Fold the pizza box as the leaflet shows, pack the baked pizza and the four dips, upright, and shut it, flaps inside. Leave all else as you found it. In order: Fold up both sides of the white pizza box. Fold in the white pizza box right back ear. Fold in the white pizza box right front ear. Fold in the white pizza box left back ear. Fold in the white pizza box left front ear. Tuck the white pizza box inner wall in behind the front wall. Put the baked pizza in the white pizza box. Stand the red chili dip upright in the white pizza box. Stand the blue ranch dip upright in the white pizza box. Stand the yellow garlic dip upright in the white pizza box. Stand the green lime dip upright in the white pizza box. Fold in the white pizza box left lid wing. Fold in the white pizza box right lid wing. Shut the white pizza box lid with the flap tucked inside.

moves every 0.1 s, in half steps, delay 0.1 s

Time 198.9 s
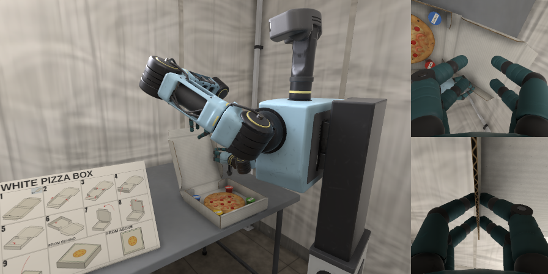C513 R518594559451498587413505451000t519494630i519505630m481505630r481492629e614568531 L493553503468584545432447550030t518523631i519477631m481477631r481523631e470498412

R519494470522502516500 L438474621481530508500e538522585
R519496470521502514500 L436472623483530508500e551524593
R517494472519502514500 L439472617485528508500
R514496479515502511500 L458480583491522507500
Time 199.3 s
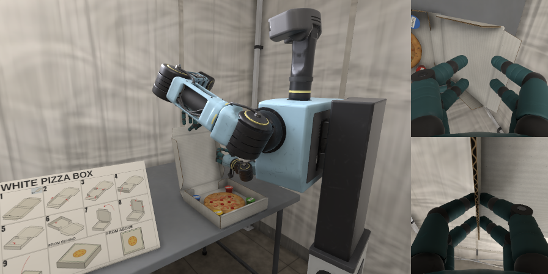C513 R521593554452483586412504452000t519494630i519505630m481505630r481492629e614571529 L482549524473588539443452567030t518523631i519477631m481477631r481523631e476502426

L478488542
hold
hold
L500498496
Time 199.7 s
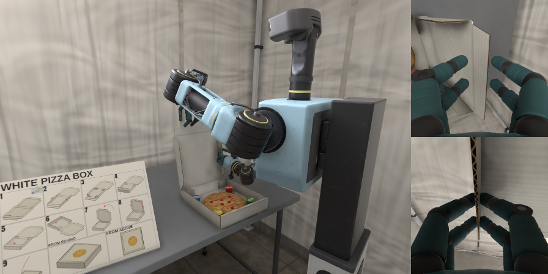C513 R523593552453478586412503453000t519494630i519505630m481505630r481492629e613572528 L478547532474589538449454573030t518523631i519477631m481477631r481523631e482505435

hold
L496510502
L489528509
L483544516
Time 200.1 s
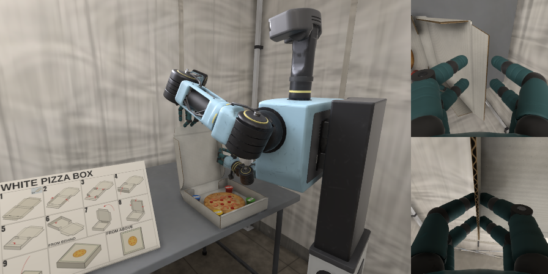C513 R523593552453478586412503453000t519494630i519505630m481505630r481492629e613572528 L478548532473588539449453572030t518523631i519477631m481477631r481523631e482505435

L480554522500498502500
L484548518
L489530509
hold
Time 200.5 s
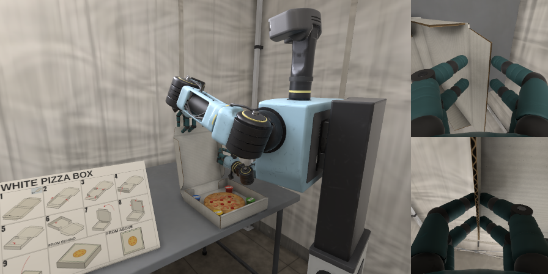C513 R523593552453478586412503453000t519494630i519505630m481505630r481492629e613572528 L475556536473588538449453572030t518523631i519477631m481477631r481523631e483510438

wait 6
L500498496
hold
hold
Lt500495500i500505500m500505500r500495500
hold
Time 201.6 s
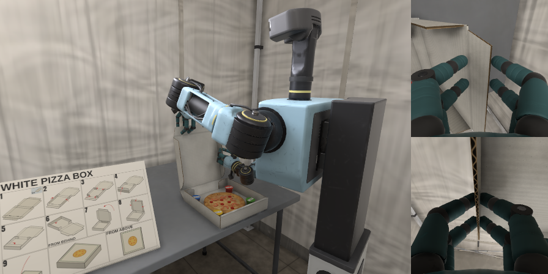C513 R523593552453478586412503453000t519494630i519505630m481505630r481492629e613572528 L474557536472588538449453572030t518523631i519477631m481477631r481523631e483511438

Li500505500m500505500
Lt500495500i500505500m500505500r500495500
Lt500495500i500505500m500505500r500496500
Li500505500m500505500r500496500
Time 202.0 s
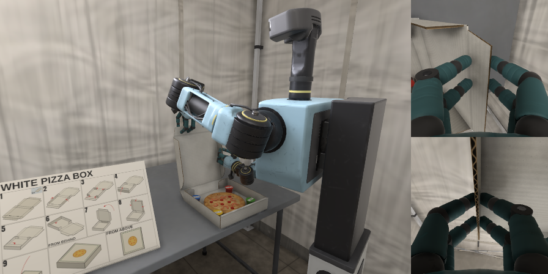C513 R523593552453478586412503453000t519494630i519505630m481505630r481492629e613572528 L474557536472588538449453572018t518517631i519483631m481483631r481517631e483511438

Lt500501500i500505500m500505500r500495500
Li500505500m500505500
Li500505500m500505500r500495500
Li500505500m500505500r500501500
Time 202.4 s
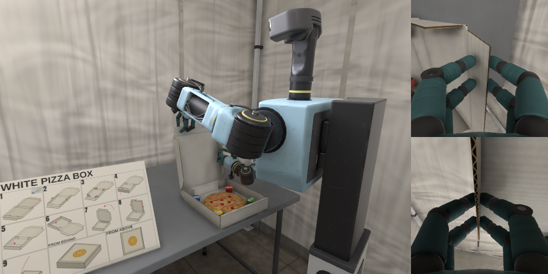C513 R523593552453478586412503453000t519494630i519505630m481505630r481492629e613572528 L474557536472588538449453572012t518516631i519488631m481488631r481514631e483511438

Li500505500m500505500
Li500505500m500501500
Lt500493498i500509496m500509496r500488496
Lt500481492i500526484m500526484r500470485
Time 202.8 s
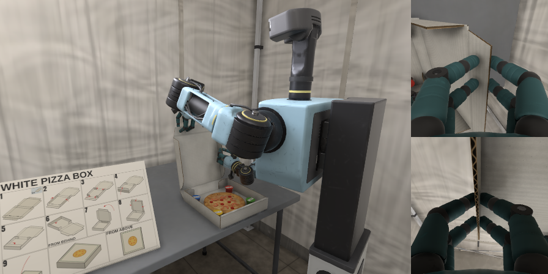C513 R523593552453478586412503453000t519494630i519505630m481505630r481492629e613572528 L474557536472588538449453572009t518517631i519492632m481491632r481516632e483511438

Lt500471484i500538468m500538469r500457470
Lt500473483i500540463m500540465r500458466
Rt501529480i499461465r499537471 L501498492511500509500i500539465r500461468
L505500487530500521500i500537466m500538467e468474459
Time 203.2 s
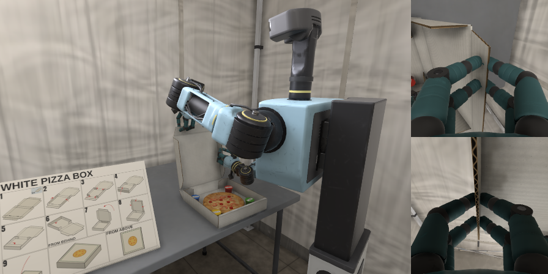C513 R523592552453478586412503453000t519494630i519506630m481505630r481492629e613572528 L475557536473588538449453572000t518511629i519496629m481495629r481509630e483511438

L510502479545500532500
L514504475554500539500
L515508472556500541500
L516510474558500540500
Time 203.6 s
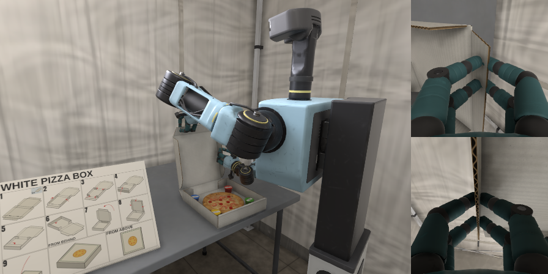C513 R523592552453478586412503453000t519494630i519506630m481504630r481492629e613572528 L476557534458571557459429558000t518511629i519496629m481495629r481509630e478506431

L514514477558500540500
L514516481558500542500
L512518483558500542500
L513520485560500542500
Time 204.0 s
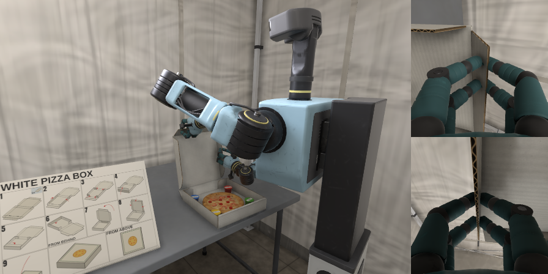C513 R522592552453477585412503453000t519494630i519506630m481504630r481492629e613572528 L477559531446538575478407531000t518510629i519496629m481496629r481509630e475506427

L513522485560500542500
L511524487560500542500
L509528491561500544500e514602541
L507530493561500544500e516622539
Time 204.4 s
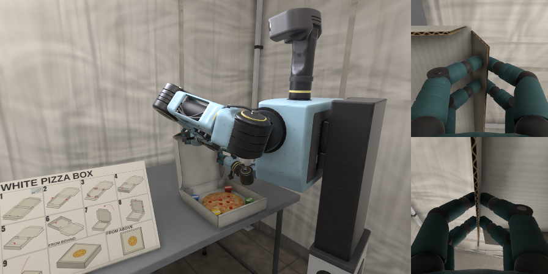C513 R523592552453477585412503453000t519494630i519506630m481504630r481492629e613572528 L478562530442498582501400499000t518510629i519496629m481496629r481509630e475516432

L504532496561500544500e521638528
L502534498561498544500e532646521
L498536500561498544500t501477485r500461467e550650519
L494538505560498542500e576652519
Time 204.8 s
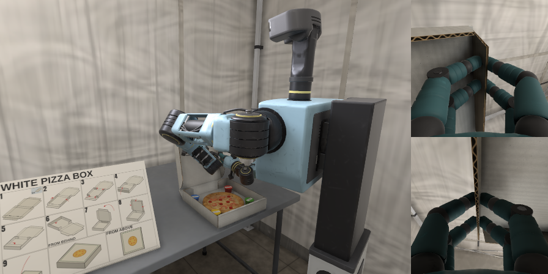C513 R523593552453477586412503453000t519494630i519506630m481504630r481492629e613572528 L479566530448458574524409465000t518510628i519496629m481496629r481509630e478536437

L494534505548498535500e580628516
L496524498528498523500
Lt500478487r500461468
hold
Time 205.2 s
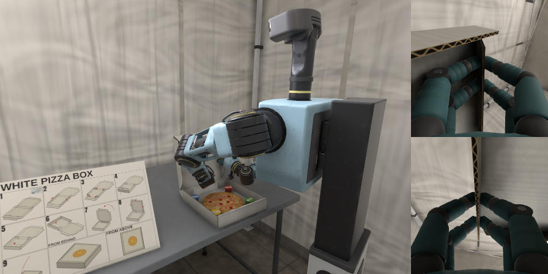C513 R523593552453478586412503453000t519494630i519506630m481504630r481492629e613572528 L478570531458432560538426444000t519508627i519496629m481496629r481508629e488557440

L499504494t500479489i500538465
hold
hold
hold
hold
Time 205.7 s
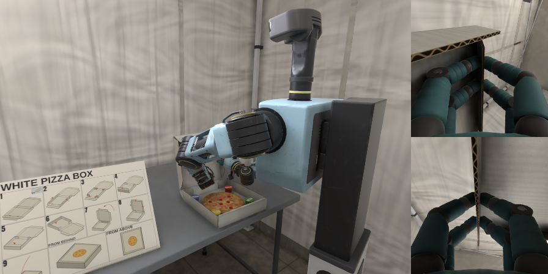C513 R523593552454477586412503453000t520494630i519506630m481504630r481492629e613572528 L478570531459432560539427444000t519508628i519496630m481496629r481508629e489558440

hold
L501498492489496493500e479492488
Rt499529479i500461463m500464468r500537470 L505486485470496479500e436464466
L508472483450496467500
R500496496 L508462483440498458500t500480489i500539464m500538466
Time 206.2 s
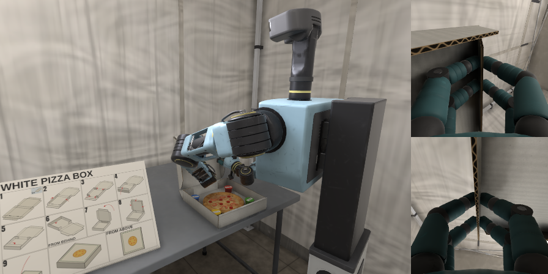C513 R523593552453477586412503453000t519494630i519506630m481504630r481492629e613572528 L478569530453441565534420451000t519508628i519495630m481496629r481508629e486556438

L507460485435500456500
L507460489433500454500
L505466493446502463500
L506476495466502477500
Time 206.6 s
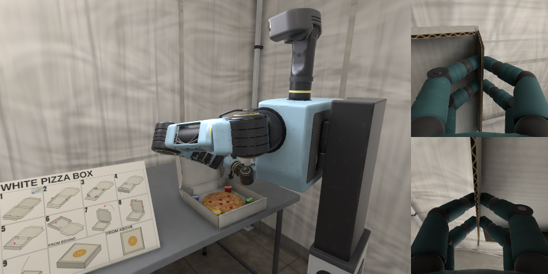C513 R522592552453477585412503453000t519494630i519506630m481504630r481492629e613572528 L479565529443482580510402485000t519508628i519495630m481496630r481508629e472544429

Li500539463m500538464r500462469
hold
hold
hold
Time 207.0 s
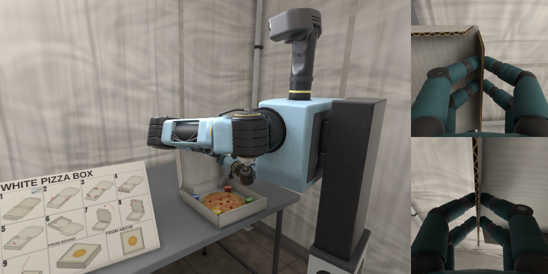C513 R523592552454477586412502453000t519494630i519506630m481504629r481492629e613572528 L479563529443495582503400496000t519508628i519496630m481495630r481508629e469539426

Rt500523486i500467475m500470478r500530480
Rt500508496i500487493m500489494r500511494
Rt500499500i500501500m500501500r500499500
Rt500497500i500503500m500503500r500497500
Rt500495500i500504500m500505500r500495500
Rt500487500i500513500m500515500r500487500
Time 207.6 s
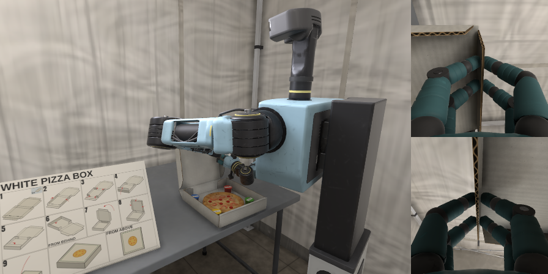C513 R523592552454477586412503453002t519491630i519509630m481507630r481489630e613572528 L479563529442495582503400496000t519508628i519496630m481495630r481508629e469539426

Rt500487500i500513500r500486501
Rt500491501i500510501m500511501r500492501
Rr500498501 Lt500481490
hold
